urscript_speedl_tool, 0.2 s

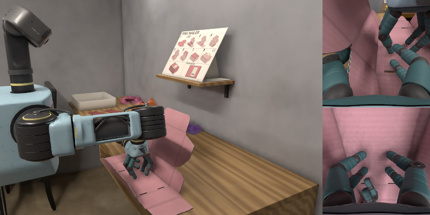R -96 511 968, 0 100 0, -85 1 -52, 36, tips 19 -26 131, 19 27 131, -19 27 131, -19 -26 131. L -75 496 1049, 57 26 -78, -81 8 -58, 63, tips 18 39 131, 19 -40 132, -19 -39 131, -19 38 131. Base. Camera 528, 0 24 97, 100 0 0

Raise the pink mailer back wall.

speedl(in_tool([-0.001, 0.004, 0.002, 0.00, 0.00, 0.00]), a=5) # right
rq_move(170) # right
set_thumb([0.000, 0.000, 0.000]) # right
set_index([0.000, 0.000, 0.000]) # right
set_middle([0.000, 0.000, 0.000]) # right
set_ring([0.000, 0.000, 0.000]) # right
speedl(in_tool([0.047, 0.002, -0.015, 0.02, -0.01, 0.00]), a=5) # left
rq_move(114) # left
set_thumb([0.000, 0.000, 0.000]) # left
set_index([0.000, 0.000, 0.000]) # left
set_middle([0.000, 0.000, 0.000]) # left
set_ring([0.000, 0.000, 0.000]) # left
set_base([0.000, 0.000, 0.00])
